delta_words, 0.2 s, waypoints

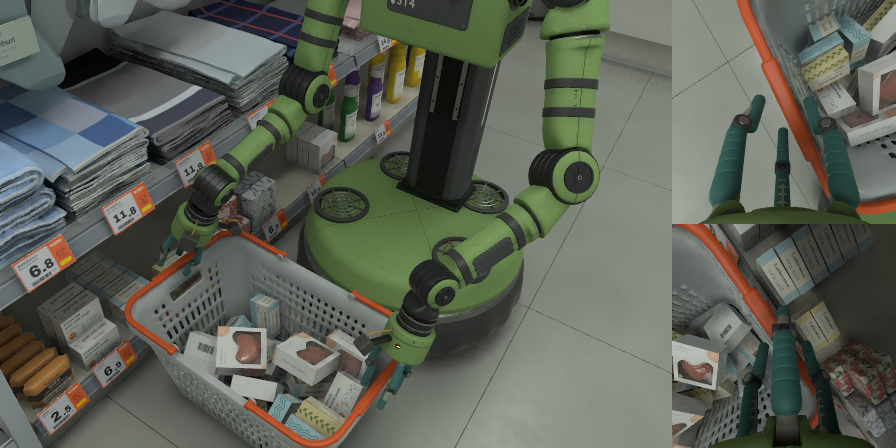R -295 889 892, -43 90 0, -76 -36 54, 51. L 125 895 594, -30 91 -28, -82 -10 57, 51. Camera 1149, 3 65 76, 100 -5 0

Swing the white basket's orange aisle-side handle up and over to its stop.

R right 0 close 24 L close 24
